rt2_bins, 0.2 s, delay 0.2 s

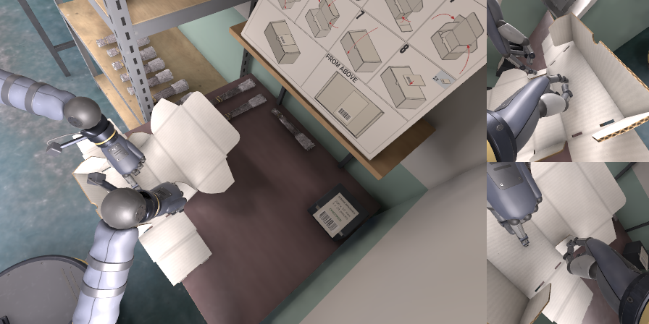R 612 -89 844, -15 -8 -98, 94 31 -17, 0, tips 33 78 94, 29 109 122, 5 40 64, -10 37 59, -22 38 54. L 596 82 800, 13 14 -98, -12 98 13, 0, tips 33 -78 94, 31 -115 119, 5 -40 64, -10 -38 59, -22 -38 55. Base. Camera 582 -326 1528, 37 30 -88, 79 -61 13

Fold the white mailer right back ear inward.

0 127 129 129 128 128 128 254 128 128 128 128 129 128 128 128 128 128 128 128 128 128 128 128 128 128 128 128 128 255 128 128 128 128 128 128 128 128 128 128 128 128 128 128 128 128 128 128
